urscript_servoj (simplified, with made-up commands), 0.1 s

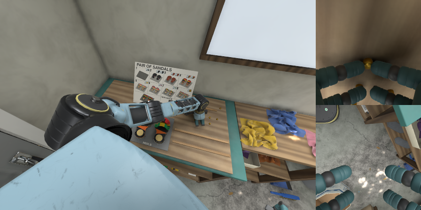R joints -15 73 -18 129 47 -68 46, 342 -313 960, 18 0 -98, 98 -1 18, 38, tips 19 -27 111, 19 27 111, -19 27 111, -19 -26 111. L joints 40 7 -37 45 34 -66 -116, 578 133 860, 15 -15 -98, 70 71 1, 6, tips 19 10 109, 19 -12 109, -19 -10 109, -19 10 109. Torso joints 872. Base. Head 46 53. Camera 105 51 1564, 42 43 -80, 71 -70 0
right: servoj([-0.2686, 1.2744, -0.3119, 2.2441, 0.8290, -1.1944, 0.8066])
right: rq_move(169)
right: set_thumb([0.019, -0.027, 0.111])
right: set_index([0.019, 0.027, 0.111])
right: set_middle([-0.019, 0.027, 0.111])
right: set_ring([-0.019, -0.026, 0.111])
left: servoj([0.6970, 0.1271, -0.6448, 0.7912, 0.5859, -1.1600, -2.0299])
left: rq_move(241)
left: set_thumb([0.019, 0.010, 0.109])
left: set_index([0.019, -0.012, 0.109])
left: set_middle([-0.019, -0.010, 0.109])
left: set_ring([-0.019, 0.010, 0.109])
set_torso([0.872])
set_base([0.000, 0.000, 0.0000])
set_head([0.7957, 0.9260])

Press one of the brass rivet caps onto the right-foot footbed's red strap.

right: servoj([-0.2675, 1.2737, -0.3123, 2.2436, 0.8292, -1.1953, 0.8060])
right: set_thumb([0.019, -0.026, 0.111])
right: set_index([0.019, 0.028, 0.112])
left: servoj([0.6970, 0.1261, -0.6448, 0.7881, 0.5863, -1.1571, -2.0310])
left: rq_move(234)
left: set_thumb([0.019, 0.012, 0.109])
left: set_index([0.019, -0.013, 0.109])
left: set_middle([-0.019, -0.005, 0.109])
left: set_ring([-0.019, 0.005, 0.109])
set_base([0.000, 0.000, 0.0001])
